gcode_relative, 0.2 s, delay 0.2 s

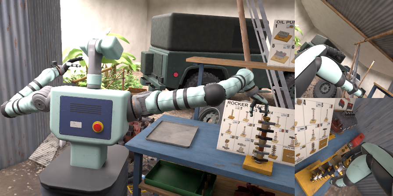R 223 -768 269, -1 1 -100, -9 -100 -1, 31, tips 13 8 105, 15 66 105, 6 37 62. L 483 253 430, 22 -97 15, -89 -26 -37, 81, tips 13 10 103, 18 -89 104, 3 -89 105. Base. Camera -984 -384 633, 96 13 -26, 15 -99 5

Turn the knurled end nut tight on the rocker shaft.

T1 G91 G1 X-7.5 Y-5.2 Z-0.8 A0.0 B0.0 C0.0 S33.8
T1 M100 (index) 0.0 2.4 0.1
T2 G91 G1 X0.3 Y0.1 Z-0.1
